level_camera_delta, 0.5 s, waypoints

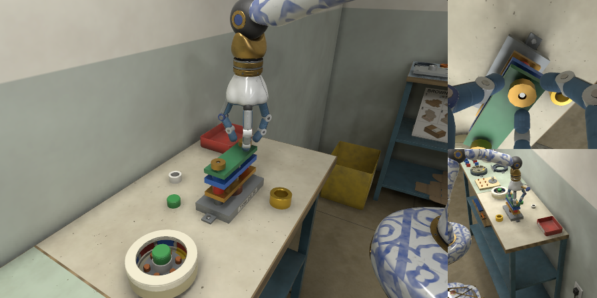R 49 306 619, 0 100 0, 86 0 -50, 42, tips 0 -29 146, 25 14 147, -26 14 147. Base. Camera 431, 0 47 88, 100 0 0

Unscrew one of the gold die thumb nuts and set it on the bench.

R499504501500500500499t500501499i499500500m501500500 B500500500
